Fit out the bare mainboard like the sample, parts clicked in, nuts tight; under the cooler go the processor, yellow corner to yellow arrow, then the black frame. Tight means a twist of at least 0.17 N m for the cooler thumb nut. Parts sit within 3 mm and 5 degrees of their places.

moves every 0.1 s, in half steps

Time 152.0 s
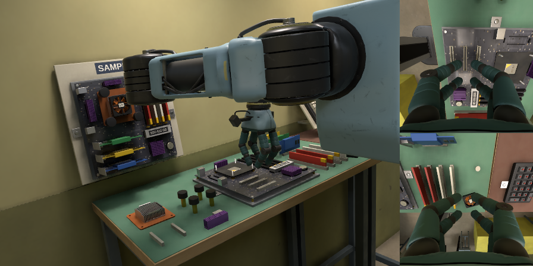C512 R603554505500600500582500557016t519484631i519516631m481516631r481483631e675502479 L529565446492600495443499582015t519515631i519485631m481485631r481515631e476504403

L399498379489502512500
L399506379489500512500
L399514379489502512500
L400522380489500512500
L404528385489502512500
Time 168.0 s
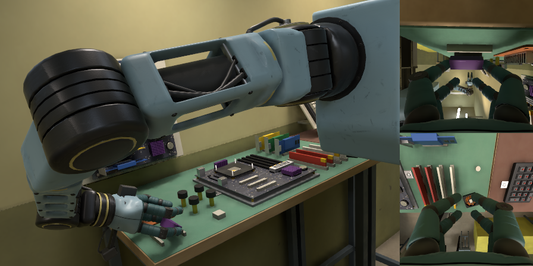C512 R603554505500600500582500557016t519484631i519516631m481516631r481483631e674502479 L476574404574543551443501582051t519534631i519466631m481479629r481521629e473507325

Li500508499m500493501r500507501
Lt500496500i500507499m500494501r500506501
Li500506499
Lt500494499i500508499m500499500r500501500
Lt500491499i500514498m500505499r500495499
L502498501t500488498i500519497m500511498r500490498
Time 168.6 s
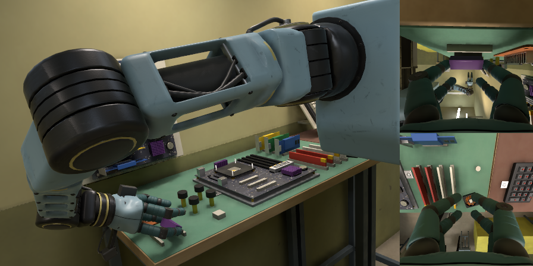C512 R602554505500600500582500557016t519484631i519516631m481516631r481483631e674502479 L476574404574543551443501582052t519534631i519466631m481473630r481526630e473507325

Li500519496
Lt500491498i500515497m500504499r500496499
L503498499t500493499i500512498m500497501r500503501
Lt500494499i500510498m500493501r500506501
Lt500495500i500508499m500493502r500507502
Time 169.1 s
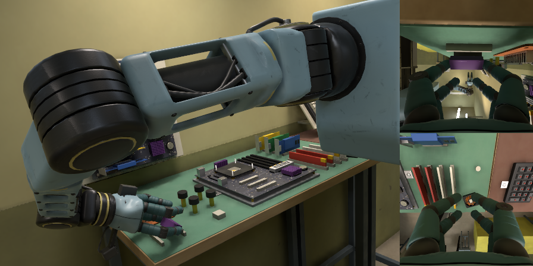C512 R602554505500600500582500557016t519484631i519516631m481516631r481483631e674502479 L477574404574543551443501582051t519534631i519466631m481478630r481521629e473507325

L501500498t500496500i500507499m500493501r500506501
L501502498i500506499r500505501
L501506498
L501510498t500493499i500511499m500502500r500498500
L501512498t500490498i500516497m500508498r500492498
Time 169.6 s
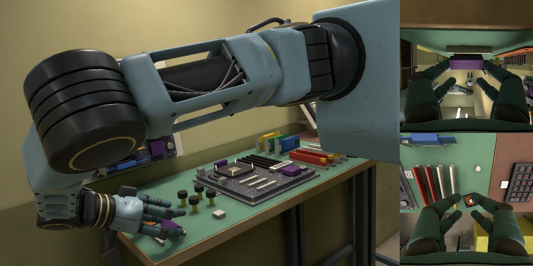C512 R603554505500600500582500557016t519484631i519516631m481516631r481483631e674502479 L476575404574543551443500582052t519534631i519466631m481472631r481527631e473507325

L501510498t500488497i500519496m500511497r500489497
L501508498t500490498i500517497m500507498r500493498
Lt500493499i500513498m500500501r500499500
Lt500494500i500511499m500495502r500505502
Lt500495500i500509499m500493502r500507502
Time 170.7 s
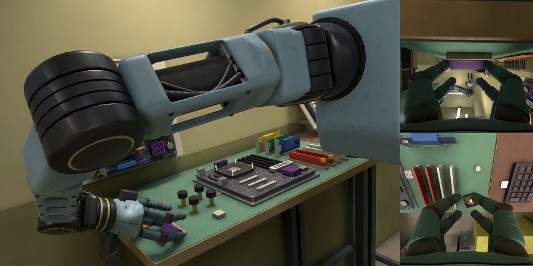C512 R603554505500600500582500557016t519484631i519516631m481516631r481483631e674502479 L476577404574543551443501582053t519534631i519465631m481473631r481527630e472507326

Lt500504500i500496500m500498500r500502500
Lt500511500i500490500m500485500r500515500
Lt500512500i500488500m500482501r500519501
Lt500507499i500493499m500485500
Li500497500m500491500r500509500
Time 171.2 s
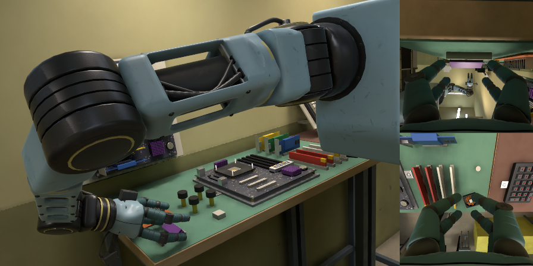C512 R603554505500600500582500557016t519484631i519516631m481516631r481483631e674502479 L476577404574543551443501582076t519546631i519455631m481459631r481541631e472507326

hold
hold
hold
hold
L503498499497500505500
L504498501492500512500
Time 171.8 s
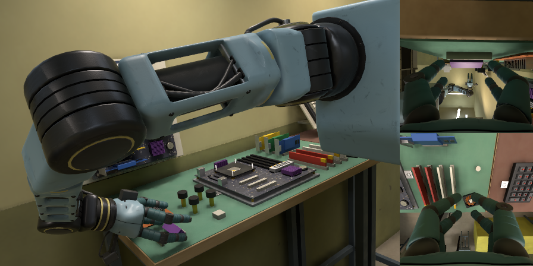C512 R602554505500600500582500557016t519484631i519516631m481516631r481483631e674502479 L476577404574545551443501582076t519546631i519454631m481455631r481545631e472507326

L508498503484500523500
L511498505478500531500
L513498506472500541500
L514500507468500546500
L513500509467500548500
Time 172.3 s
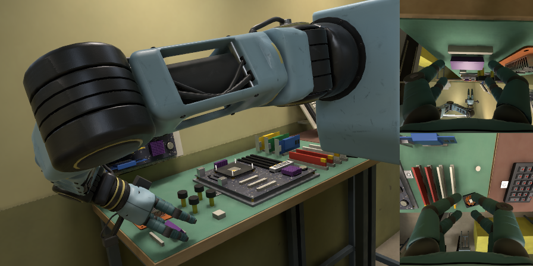C512 R603554505500600500582500557016t519484631i519516631m481516631r481483631e674502479 L478577405561568541443501582076t519546631i519454631m481455631r481545631e475506321

L513500509468500550500
L513502509468500550500
L513502509468500550500
L513504506466500549500
L512504508466500549500
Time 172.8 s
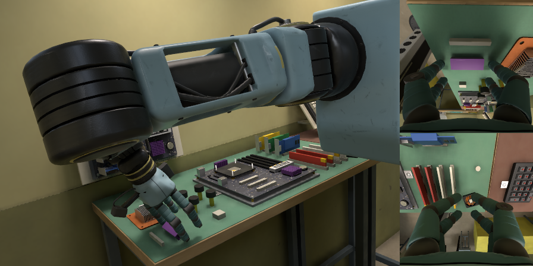C512 R603554505500600500582500557016t519484631i519516631m481516631r481483631e674502479 L480579406533592522443501582076t519546631i519454631m481455631r481545631e475505321

L512506508466500549500
L512506508469500549500
L510506507472500544500
L507504505478498536500
L505502503485498526500
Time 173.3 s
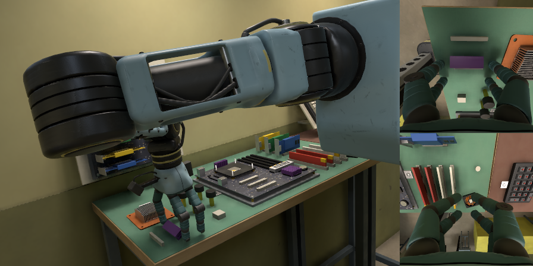C512 R603554505500600500582500557016t519484631i519516631m481516631r481483631e674502479 L481580407504600503443500582076t519546631i519454631m481455631r481545631e469506331

hold
L503500499495500507500
hold
hold
hold
Lt500493501i500505500m500506500r500494500
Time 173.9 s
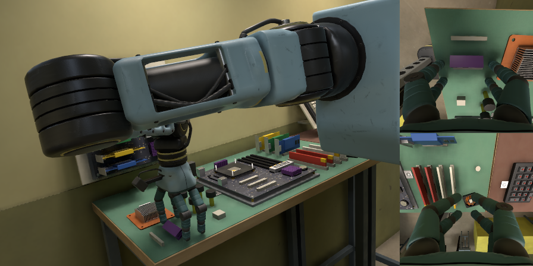C512 R603554505500600500582500557016t519484631i519516631m481516631r481483631e674502479 L482580407500600500443500582076t519546631i519454631m481455631r481545631e468506334

Lt500487501i500511500m500512500r500488500
Lt500487500r500488500
Lt500495500i500511500m500510500r500495500
Lt500496500i500504500m500505500r500495500
Lt500498500r500497500
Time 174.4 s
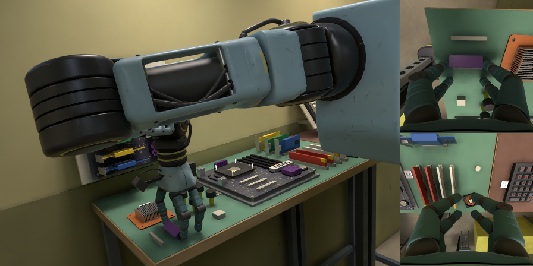C512 R603554505500600500582500557016t519484631i519516631m481516631r481483631e674502479 L482580407500600500443500582054t519534631i519465632m481467631r481535631e468506334

Lt500493499i500507499m500507499r500491499
Lt500490498i500514498m500512498r500487498
Lt500489498i500516497m500513497r500487497
L501498498t500487497i500518496m500512497r500488497
L499494497t500490498i500515497m500504499r500496499
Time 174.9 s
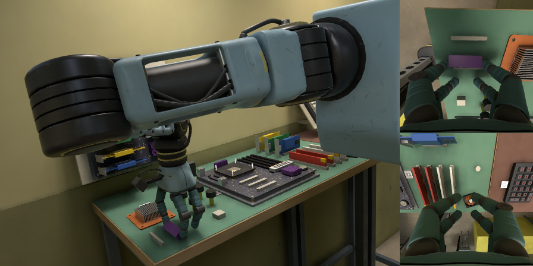C512 R603554505500600500582500557016t519484631i519516631m481516631r481483631e674502479 L482580407500600500443500582051t519532631i519465631m481480629r481520629e468506334

L499490497503500495500t500492499i500511498m500497501r500502501
L498488496508500488500t500494500i500509499m500493502r500507502
L495488494515500479500t500496500i500508499m500492502r500507502
L491488492522500469500i500507499m500494501r500506501
L490490490527500461500t500496500i500506500m500495501r500505501
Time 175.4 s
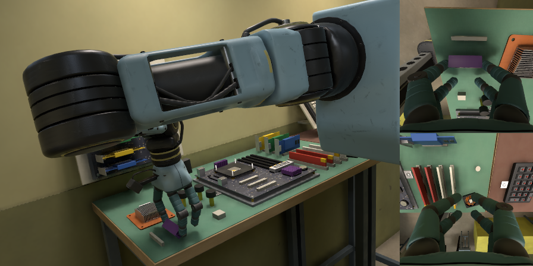C512 R603554505500600500582500557016t519484631i519516631m481516631r481483631e674502479 L481578407509599506443500582052t519532631i519464631m481475630r481525630e470505329

L488490489531500456500
Re501500503 L486492488533500455500t500497499i500505499m500497500r500503500e530502453
L484492489533500455500t500497499
L484494489533500455500i500505499r500502500
L484494489535500453500t500494499i500510499m500503499r500497499
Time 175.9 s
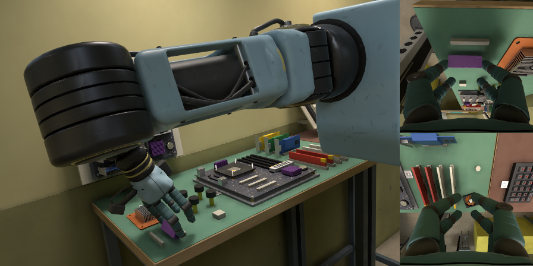C512 R603554505500600500582500557016t519484631i519516631m481516631r481483631e674502479 L479577405539588526443501582053t519532631i519463631m481471631r481529631e476505320

L486496488535500453500t500491498i500515498m500509498r500491498
L486496488535498453500t500488498i500520497m500513497r500487497
L486498488533500455500t500489498i500519497m500510498r500490498
L485498490531500456500t500492499i500515498m500502500r500498500
L487498491529500462500t500493500i500511499m500496502r500504502
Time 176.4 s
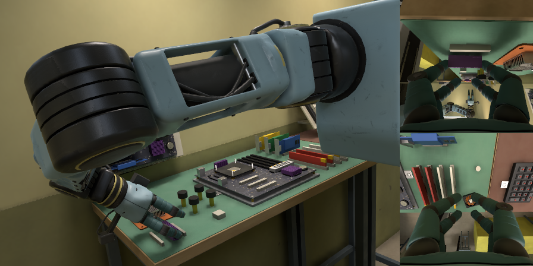C512 R603554505500600500582500557016t519484631i519516631m481516631r481483631e674502479 L477576403564564543444501583051t519531631i519464631m481482628r481518628e476506320

L487498494524498468500t500495500i500509499m500493502r500507502
L493498495516498480500t500495500i500508500m500493502r500507502
L498500496t500496500i500507500m500494501r500506501
L501500496503500495500i500506500m500495501r500505501
Lt500497499
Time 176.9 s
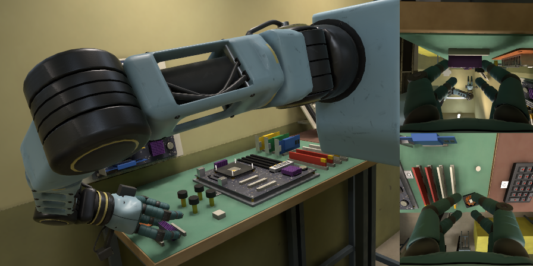C512 R602554505500600500582500557016t519484631i519516631m481516631r481483631e674502479 L475575403572549550443500582052t519532632i519463631m481473631r481526631e474507323

L503498499i500505499m500497500r500503500
hold
Lm500499500r500501500
Lt500493499i500511499m500505499r500495499
Lt500490499i500517498m500510498r500490498
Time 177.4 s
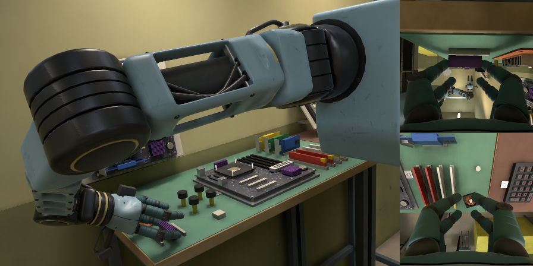C512 R603554505500600500582500557016t519484631i519516631m481516631r481483631e674502479 L475575403572548550443500582052t519531631i519464631m481473631r481527631e474507324

Lt500489498i500519497m500511497r500489497
L501500498t500492499i500514498m500505499r500495499
L501502498t500494499i500511499m500498501r500502501
L501504498t500495499i500509499m500494501r500506501
L503506499t500496499i500508499m500494501r500506501
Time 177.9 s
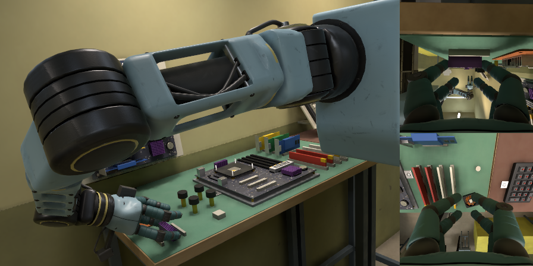C512 R602554505500600500582500557016t519484631i519516631m481516631r481483631e674502479 L475576403572548550443500582052t519532631i519464631m481477630r481523630e474507324

L503506499t500496500i500507500m500495501r500505501
Lt500496500i500506500m500496501r500504501
L501504498i500505500m500496501r500504501
L501502498
Lt500497499
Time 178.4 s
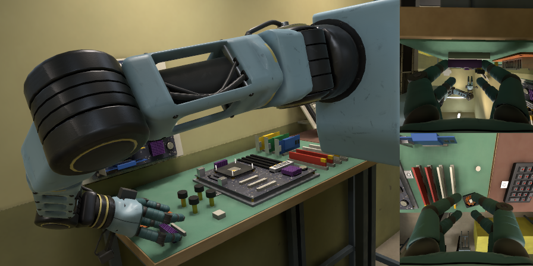C512 R603554505500600500582500557016t519484631i519516631m481516631r481483631e674502479 L475577403572548550443500582052t519532631i519463632m481471631r481528631e473507324

Lt500496499i500507499m500501499r500499499
Lt500494499i500511498m500504499r500496499
Lt500492499i500514498m500507499r500493499
Lt500493499i500512499
Lt500498500i500503500m500499500r500501500
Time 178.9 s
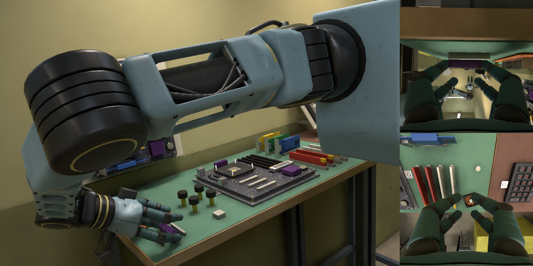C512 R603554505500600500582500557016t519484631i519516631m481516631r481483631e674502479 L475577403572548550443500582052t519532631i519464631m481477630r481523630e473507324

Lt500501500i500498500m500494500r500506500
Lt500504500i500496500m500492501r500508501
Lt500505500i500495500m500491501r500509501
Lt500514500i500487500m500483501r500517501
Lt500511500i500491500r500515500
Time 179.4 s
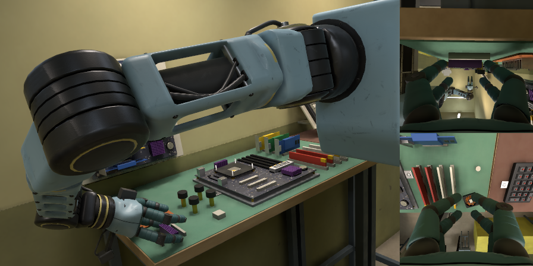C512 R602554505500600500582500557016t519484631i519516631m481516631r481483631e674502479 L475577403572548550443500582070t519541631i519455632m481463631r481537631e473507324

Li500497500m500489500
hold
Lr500503500
hold
Lm500499500
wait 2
L501490498t500488500i500511500m500512500r500488500
L501478498
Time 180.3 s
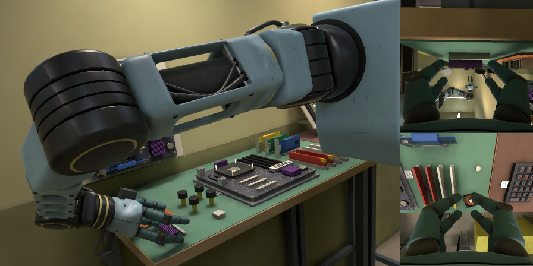C512 R602554505500600500582500557016t519484631i519516631m481516631r481483631e674502479 L475577403572548550443500582071t519544631i519456632m481456631r481544631e473507324

L501464498503504509500t500488500i500511500m500511500r500488500
L503454499506510519500t500488500i500511500m500512500r500488500
L503456499511518534500t500488500i500512500m500512500r500488500
L503464499513528548500t500489500i500513500m500512500r500488500
Re501500503 L503478499515536559500t500495500i500506500m500506500r500495500e520500475
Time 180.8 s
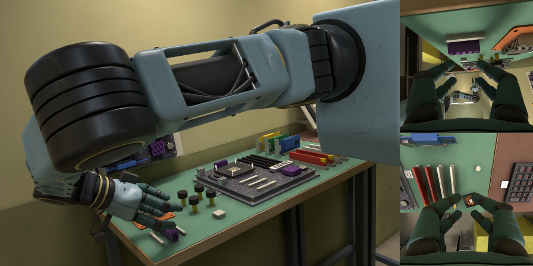C512 R603554505500600500582500557016t519484631i519516631m481516631r481483631e674502479 L475570403568557547451488586034t519524631i519474632m481475632r481525631e476506319

L503486499516542565500t500496500i500506500m500505500r500495500
L503494499515548566500t500494498i500509497m500509497r500491497
L503500499513550565500t500499500i500503500m500502500r500497500
L503504499510554563500i500501500
L503506499507556561500t500502501m500498501
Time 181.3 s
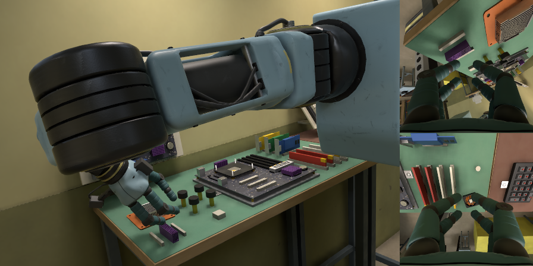C512 R603554505500600500582500557016t519484631i519516631m481516631r481483631e674502479 L475569402550579534490466593023t519519631i519481631m481481631r481519631e479505316

L503506499502560560500
L503506499499562558500
L503508499496564555500
L504508501495564553500
L504508501490566549500
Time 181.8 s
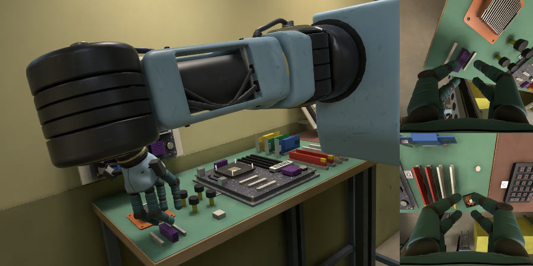C512 R603554505500600500582500557016t519484631i519516631m481516631r481483631e674502479 L475571402527595518542472586024t519520631i519480631m481480631r481520631e477505319

L503508499487566547500
L503508499485562543500
L503510499485556536500
L503510499487542525500
L503508499491528516500
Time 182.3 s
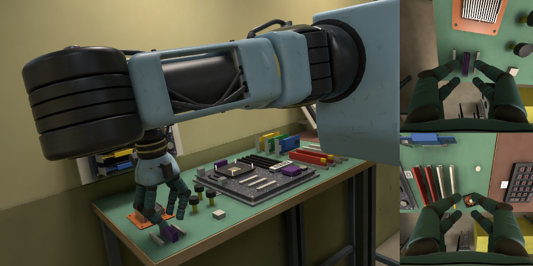C512 R603554505500600500582500557016t519484631i519516631m481516631r481483631e674502479 L475573402504600503578495562024t519520631i519480631m481480631r481520631e473505325

L501506498494514508500
hold
hold
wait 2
L501502498
L501504498
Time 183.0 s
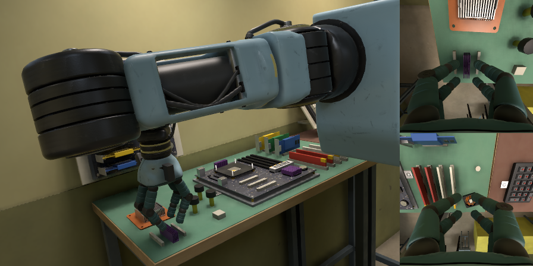C512 R603554505500600500582500557016t519484631i519516631m481516631r481483631e674502479 L475574402500600500582500557024t519520631i519480631m481480631r481520631e472505327

L502512501500502500500
L502518501
L502522501
L501522498
L501518498
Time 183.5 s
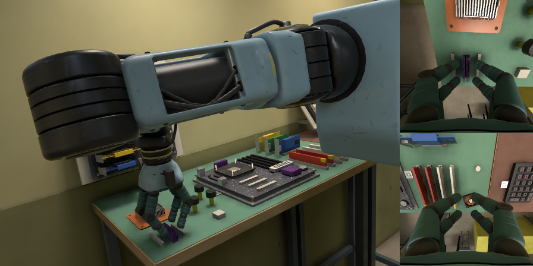C512 R603554505500600500582500557016t519484631i519516631m481516631r481483631e674502479 L475578402500600500582500557024t519520631i519480631m481480631r481520631e471506328

L501512498
hold
hold
hold
hold
Lt500495500i500505500m500505500r500495500
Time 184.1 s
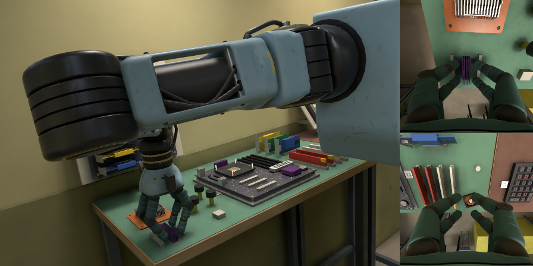C512 R603554505500600500582500557016t519484631i519516631m481516631r481483631e674502479 L475579402500600500582500557024t519520631i519480631m481480631r481520631e471506328

hold
Lt500495500i500506500m500505500r500495500
Lt500495500i500506500m500505500r500495500
Lt500495500i500506500m500505500r500495500
Lt500499500i500501500m500505500r500495500
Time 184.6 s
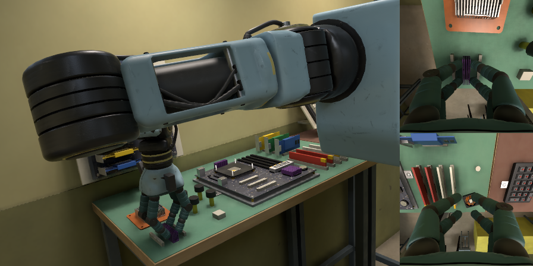C512 R603554505500600500582500557016t519484631i519516631m481516631r481483631e674502479 L475579402500600500582500557011t519513632i519486632m481486632r481514632e471506328

Lt500495498i500508497m500507497r500493497
Lt500487494i500520490m500519491r500481491
Lt500480490i500530482m500529483r500471483
Lt500480489i500531481m500530482r500470482
L501496498
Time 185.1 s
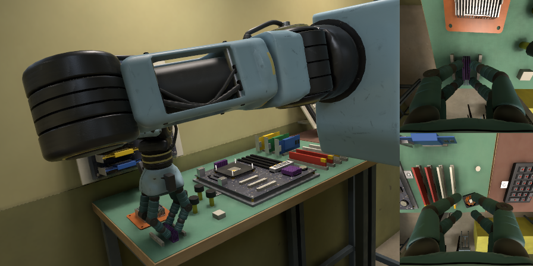C512 R603554505500600500582500557016t519484631i519516631m481516631r481483631e674502479 L475579402500600500582500557008t519512630i519488631m481488631r481512631e471506328

L501492498
L502482504
L506472512
L514462529
L524456550
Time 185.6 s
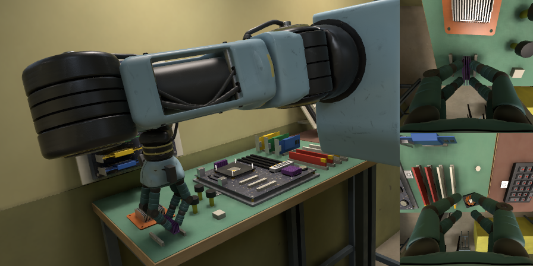C512 R603554505500600500582500557016t519484631i519516631m481516631r481483631e674502479 L476575405500600500582500557008t519512630i519488631m481488631r481512631e470506329

L535454575
L546454600
L553458617
L559466626
L563476631e480496652
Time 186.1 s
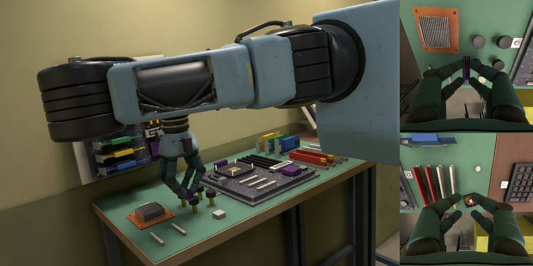C512 R602554505500600500582500557016t519484631i519516631m481516631r481483631e674502479 L485567425500600499582500557008t519512630i519488631m481488631r481512631e463506350

L563484634
L564492636
L562498635
L559506629
L556514616
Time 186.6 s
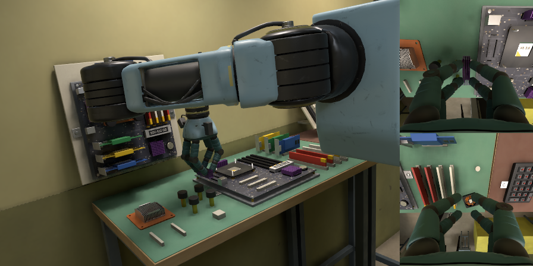C512 R603554505500600500582500557016t519484631i519516631m481516631r481483631e674502479 L497566452500600499582501557008t519512630i519488631m481488631r481512631e465506380

L545522597
L535528573
L521530546
L510524524
L503516509t500482491m500530481
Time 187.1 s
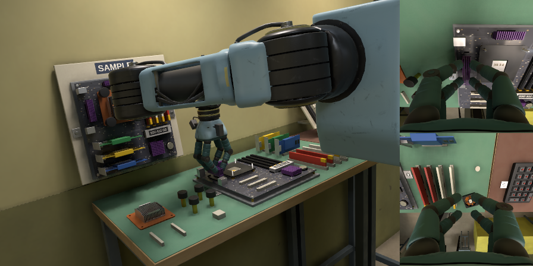C512 R603554505500600500582500557016t519484631i519516631m481516631r481483631e675502479 L503571464500600499582500557008t519512630i519488631m481488631r481512631e471509395

hold
hold
hold
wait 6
L498500496
hold
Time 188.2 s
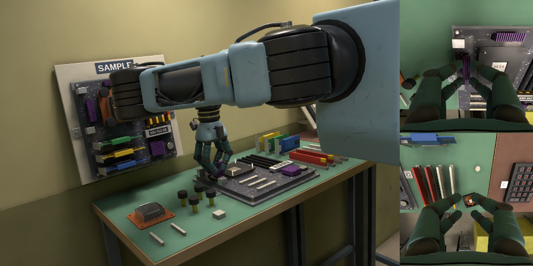C512 R603554505500600500582500557016t519484631i519516631m481516631r481483631e675502479 L503572465500600500582500557008t519512630i519488631m481488631r481512631e472509395

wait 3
L499500497t500473484i500541468m500540468r500460469
L499502497t500468479i500546458m500545458r500455459
L499506497502500501500t500468478i500547457m500546457r500454458
L499510497
L499514497t500468478i500546456r500455457
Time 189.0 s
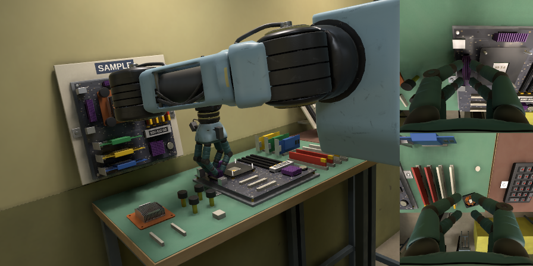C512 R603554505500600500582500557016t519484631i519516631m481516631r481483631e675502479 L503573465500600500582500557007t519511630i519489631m481489631r481511630e472510395

L499518497
L499522497500502500500
L499522497
L499526497
L499528497
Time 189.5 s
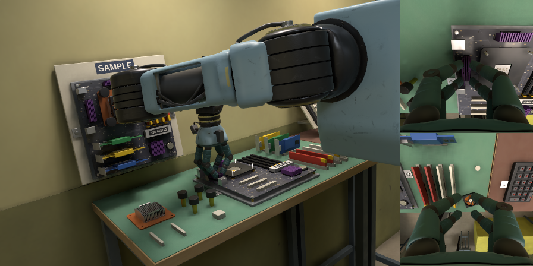C512 R603554505500600500582500557016t519484631i519516631m481516631r481483631e674502479 L503575465500600501583500556007t519511630i519489631m481489630r481511630e472511395

Lt500467477i500546457r500455459
hold
hold
L498518496t500471481i500543465m500542466r500459466
L498510496t500474484i500540470m500539471r500462471
L498502496t500476486i500537473m500536474r500464474
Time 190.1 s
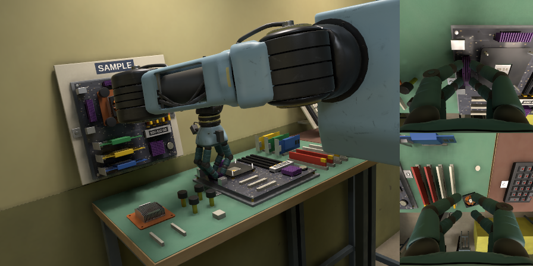C512 R603554505500600500582500557016t519484631i519516631m481516631r481483631e674502479 L503575465500600500583500556007t519511630i519488631m481489630r481511630e472511395

L498494496t500477487i500535476m500534477r500466477
Lt500478488i500534478m500533479r500467479
L499494497t500479489i500533479m500532480r500468480
Li500532480m500531481r500469481
Lt500480489i500531480m500530481
Lt500480490i500531481r500470482
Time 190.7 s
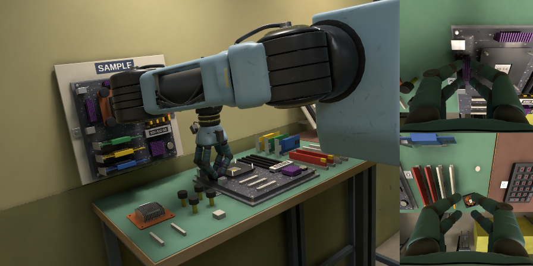C512 R603554505500600500582500557016t519484631i519516631m481516631r481483631e675502479 L503574465500600500583500556008t519512630i519488631m481488631r481512631e472511395

Lm500530482
Lt500490496i500517493m500516493r500484493
Lt500500499i500499500m500499500r500499500
Lt500502500i500498500m500498500r500502500
Lt500503500i500497500m500497500r500503500
Li500498499r500502499
hold
Li500498500m500498500r500501500
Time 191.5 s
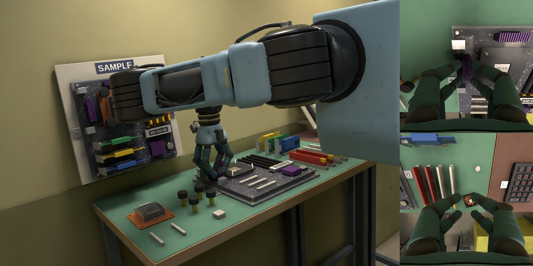C512 R603554505500600500582500557016t519484631i519516631m481516631r481483631e675502479 L503574465500600500583500556016t519516630i519484631m481484631r481516630e472510395

Lt500501500i500498500m500498500r500502500
L499496497t500502500m500498500
L499486497
L499478497i500499500m500499500
L499472497
L501476496
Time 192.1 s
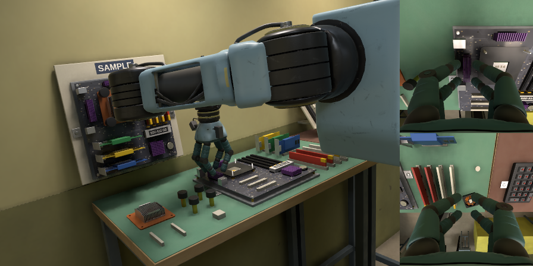C512 R603554505500600500582500557016t519484631i519516631m481516631r481483631e675502479 L503571465500600500583500556019t519518630i519482631m481482631r481517631e471509395

hold
L499492497
hold
hold
hold
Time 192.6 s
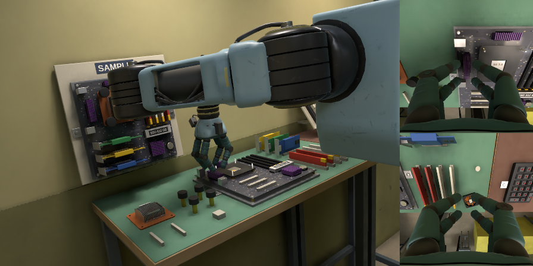C512 R603554505500600500582500557016t519484631i519516631m481516631r481483631e675502479 L503569464500600500583500556020t519518630i519482631m481482631r481517631e471509395

L499496494500492500500t500507500i500493500m500493500r500507500
L495494489500482500500t500519500i500481500m500481500r500519500
L492490480500462500500t500521500i500479500m500479500r500522500
L486490471500442500500t500515500
L481488460501420498500r500509500
